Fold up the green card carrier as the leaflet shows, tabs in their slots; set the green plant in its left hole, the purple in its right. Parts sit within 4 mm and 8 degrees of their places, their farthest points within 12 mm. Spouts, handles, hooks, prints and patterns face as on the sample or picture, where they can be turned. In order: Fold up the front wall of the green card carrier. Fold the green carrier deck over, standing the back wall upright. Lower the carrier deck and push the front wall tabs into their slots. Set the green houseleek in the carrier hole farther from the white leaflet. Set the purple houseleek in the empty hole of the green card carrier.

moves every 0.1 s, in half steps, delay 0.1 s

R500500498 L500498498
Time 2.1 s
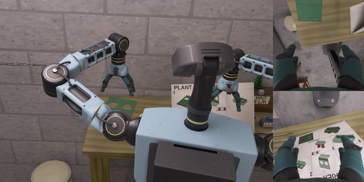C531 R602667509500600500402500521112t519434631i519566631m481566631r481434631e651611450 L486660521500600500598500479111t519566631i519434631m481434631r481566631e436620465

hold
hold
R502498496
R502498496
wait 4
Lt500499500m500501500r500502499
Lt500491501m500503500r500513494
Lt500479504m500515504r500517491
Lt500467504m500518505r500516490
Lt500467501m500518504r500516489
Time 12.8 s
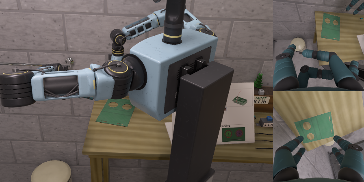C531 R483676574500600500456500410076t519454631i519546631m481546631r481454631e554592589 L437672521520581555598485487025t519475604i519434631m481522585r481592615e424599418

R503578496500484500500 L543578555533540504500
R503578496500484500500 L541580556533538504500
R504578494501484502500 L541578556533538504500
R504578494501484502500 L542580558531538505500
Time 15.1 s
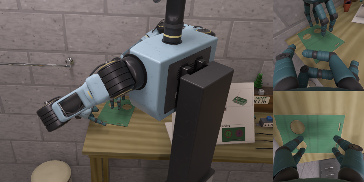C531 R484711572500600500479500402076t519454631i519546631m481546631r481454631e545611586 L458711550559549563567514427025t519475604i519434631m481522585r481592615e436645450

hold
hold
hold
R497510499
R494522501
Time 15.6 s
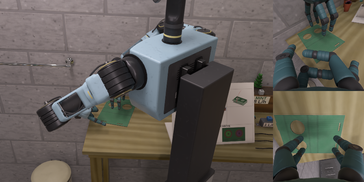C531 R484711572500600500479500402076t519454631i519546631m481546631r481454631e545611586 L458711550559549563567514427025t519475604i519434631m481522585r481592615e436645450

R489542501500502500500
R486556503 L502500499
R490562503
R496558500501502502500
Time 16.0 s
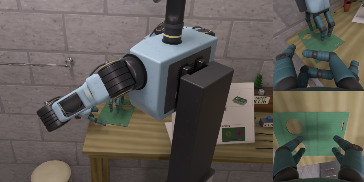C531 R482718573501600499479499402076t519454631i519546631m481546631r481454631e542615584 L458711550559549563567514427025t519475604i519434631m481522585r481592615e436645450

R501546497
R504536498 L504498498
R502526499
R502520499
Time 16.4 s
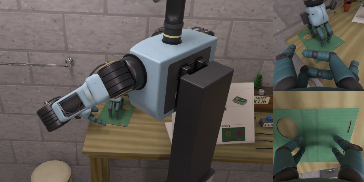C531 R481726573500600500478500402076t519454631i519546631m481546631r481454631e540621581 L458711550559549563567514427025t519475604i519434631m481522585r481592615e436645450

hold
hold
hold
hold
R505504488500496500500
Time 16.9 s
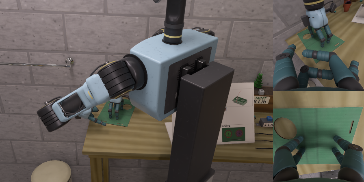C531 R481727573500600500478500403076t519454631i519546631m481546631r481454631e539623581 L458711550559549564567514427025t519475604i519434631m481522585r481592615e436645450

R510504475500494500500e495496498 L501498497
R518504455500490500500e493492499 L502498495500498500500
R525504441500486500500 L502500490e493494495
R529504432500484500500t500502501r500501501e503504501 L502500486500496500500
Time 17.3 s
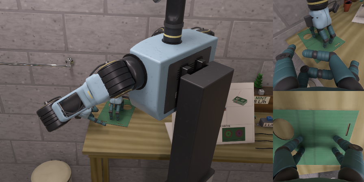C531 R482727569500600500481500402077t519453631i519545631m481546631r481453631e539622581 L458711550559549564567514427025t519475604i519434631m481522585r481592615e436645450

R530504430499482498500i500501501e509516500 L501500484500496500500
R529504428499482498500m500501501e505514497 L502498486500494500500
R529506428500482500500t500503500r500502500 L502500486
R529506428500482500500t500504500i500495500m500493500r500507500 L502500486500494500500
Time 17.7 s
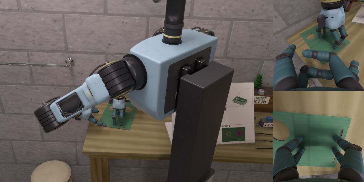C531 R487727558500600500491500400076t519453632i519545631m481546631r481452631e540622581 L458711548557549565569514429025t519475604i519434631m481522585r481592615e435644447

R529506428500482500500t500509500i500485500m500484500r500516500 L501500484
R531506427500482500500t500514499i500481498m500479498r500522498 L502500486500496500500
R530508430500484500500t500509499i500491499m500491499r500513499 L501500488500496500500
R528508439499486498500t500501500i500502500m500502500r500503500e498522492 L503500492
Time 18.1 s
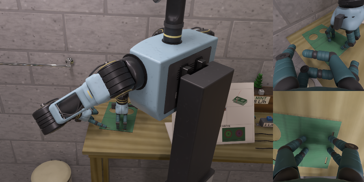C531 R491727546500600500501500400050t519463631i519529630m481529630r481467631e539623580 L458712545556549567571514431025t519475604i519434631m481522585r481592615e434644444

R521506452499488498500t500496500i500509501m500510501r500495500e503526492
R515506471t500495501i500512502m500512502r500492501
Rt500495500i500511501m500510501r500493500 L501498497
R506506495i500510501m500507500r500494500
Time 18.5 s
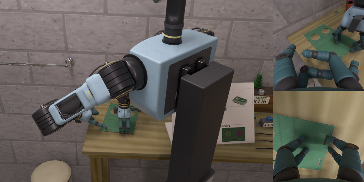C531 R493727539500600500507500400058t519460631i519534631m481536631r481463631e538625579 L458712545555549567571514431025t519475604i519434631m481522585r481592615e434644443

Rt500497500i500507500m500505500r500495501
Rm500504500r500495501
Ri500503500
Rt500498500m500502500
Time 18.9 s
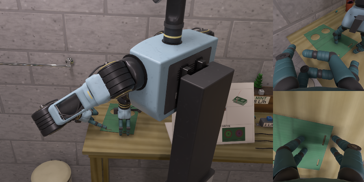C531 R493727538500600501508501400069t519457631i519542631m481542631r481460631e538626579 L458712544555549567571514431025t519475604i519434631m481522585r481592615e434644443

Ri500502500r500495500
L502500504
Rm500501500
L504500503
Rm500501500
hold
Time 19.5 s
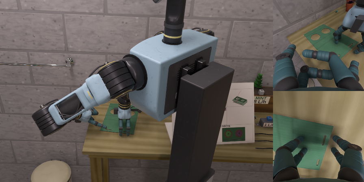C531 R493727538500600501508501400073t519455631i519544631m481544631r481460631e538626579 L458712545555549567571514431025t519475604i519434631m481522585r481592615e434644443

hold
hold
R504496503t500508500i500485493m500485494r500508500
R504486505t500520498i500469488m500469489r500525496
R501476511496504500500t500530494i500459481m500458481r500541488
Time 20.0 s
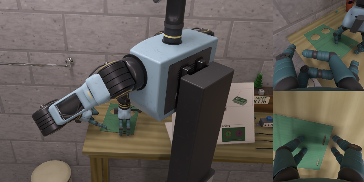C531 R493727538500600501508501400068t519457631i519541630m481541631r481461631e538626579 L458712545555549567571514431025t519475604i519434631m481522585r481592615e434644443

R493472521494508501500t500526493i500467482m500467481r500538484
R480478545493512499500t500515493i500484488m500484487r500522487
R474486555494510501500t500481494i500517494m500518493r500476491
R479494544t500484488r500481488
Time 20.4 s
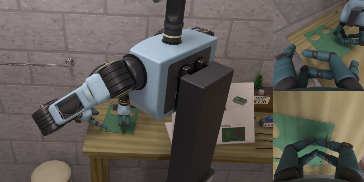C531 R493724541500600499505499400000t519487625i519503613m481505615r481495622e541623581 L458712545555549567571514431025t519475604i519434631m481522585r481592615e434644443

R493498521498502501500t500490488
Rt500502490
Rt500499501i500498497m500497497r500504495
R502498499t500495504i500502500m500501500r500500499
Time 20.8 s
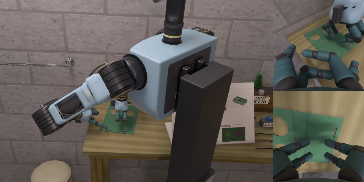C531 R489723547500600496501496400032t519474611i519522610m481522609r481477610e542623582 L458712545555549567571514431025t519475604i519434631m481522585r481592615e434644443

R497498508t500503498i500497498m500496498r500504498
R488500521498502501500t500512491i500490493m500489493r500511493
R474500546498504501500t500518487i500482487m500482487r500518487
R460500573496508500500t500501499i500504502m500505502r500495502
